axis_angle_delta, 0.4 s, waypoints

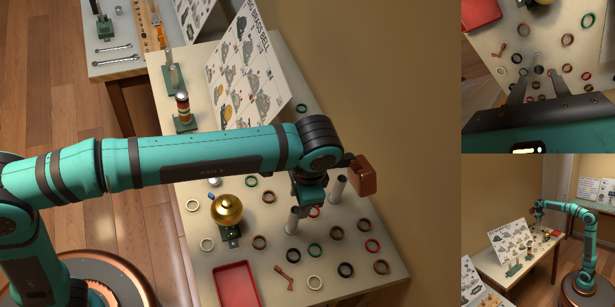R 648 -251 141, 1 0 -100, 40 91 1, 48. Camera 266 -535 959, 33 48 -81, 82 -57 0

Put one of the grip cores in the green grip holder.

position: -0.1 0.1 -6.1
